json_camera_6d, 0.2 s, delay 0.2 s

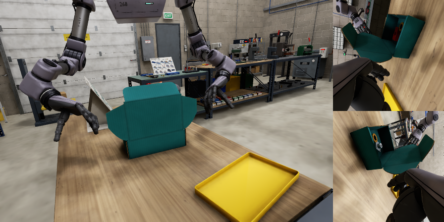R -296 76 606, 28 90 -33, 93 -18 31, 96, tips 15 -12 123, 26 105 124, 5 107 125, -16 106 122, -39 101 104. L 226 -11 778, 25 91 -33, 94 -15 31, 96, tips 15 12 123, 26 -106 124, 5 -106 125, -16 -106 122, -40 -102 103. Base. Camera 378, -7 -95 -30
{"right": {"position": [-0.296, 0.076, 0.606], "rotation": [-0.217, 0.395, 0.893, 0.934, -0.182, 0.307], "gripper": 0.096, "thumb": [0.015, -0.012, 0.123], "index": [0.026, 0.105, 0.124], "middle": [0.005, 0.107, 0.125], "ring": [-0.016, 0.106, 0.122], "little": [-0.039, 0.101, 0.104]}, "left": {"position": [0.226, -0.011, 0.778], "rotation": [-0.230, 0.388, 0.893, 0.940, -0.151, 0.307], "gripper": 0.096, "thumb": [0.015, 0.012, 0.123], "index": [0.026, -0.106, 0.124], "middle": [0.005, -0.106, 0.125], "ring": [-0.016, -0.106, 0.122], "little": [-0.040, -0.102, 0.103]}, "base": [0.000, 0.000, 0.000]}

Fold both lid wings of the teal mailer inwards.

{"right": {"position": [-0.294, 0.079, 0.606], "rotation": [-0.214, 0.410, 0.887, 0.940, -0.161, 0.301], "gripper": 0.096, "thumb": [0.015, -0.012, 0.123], "index": [0.026, 0.105, 0.124], "middle": [0.005, 0.107, 0.125], "ring": [-0.016, 0.106, 0.122], "little": [-0.040, 0.102, 0.103]}, "left": {"position": [0.227, -0.010, 0.774], "rotation": [-0.219, 0.412, 0.884, 0.938, -0.161, 0.307], "gripper": 0.096, "thumb": [0.015, 0.012, 0.123], "index": [0.026, -0.105, 0.124], "middle": [0.005, -0.106, 0.125], "ring": [-0.016, -0.106, 0.122], "little": [-0.040, -0.103, 0.103]}, "base": [0.000, 0.000, 0.000]}
